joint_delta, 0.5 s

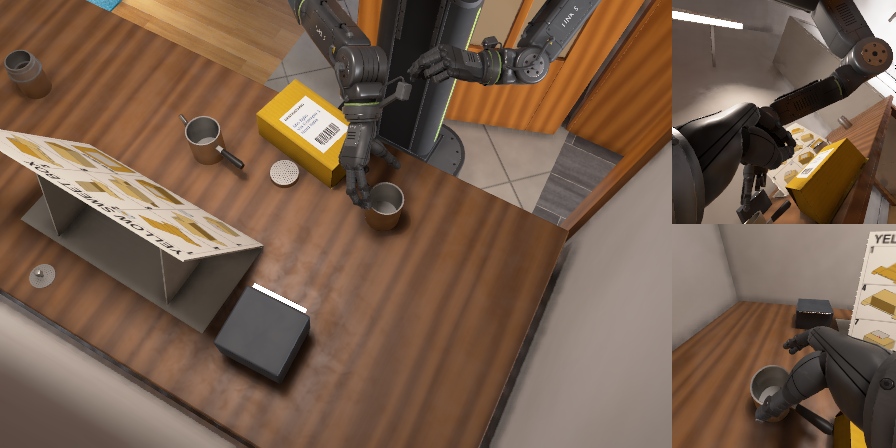R joints 11 2 -54 98 -10 -55 79, 419 156 890, 5 64 -77, 100 -9 0, 81, tips 13 -10 104, 20 88 105, 5 88 105, -9 34 55, -18 33 50. L joints -57 18 1 122 -49 50 52, 204 104 928, 52 -66 -55, -34 43 -84, 0, tips 13 -37 102, 20 -43 105, 5 -41 105, -8 -35 51, -18 -34 46. Torso joints 818. Base. Camera 877 319 1758, -37 -20 -91, -52 85 3

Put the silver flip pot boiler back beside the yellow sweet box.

R484669549710628439457500t500500500m500500501r500500500l500500500 L500500500500500500500501t500499500i500501500m500500500r500500500l500500500 B500500500
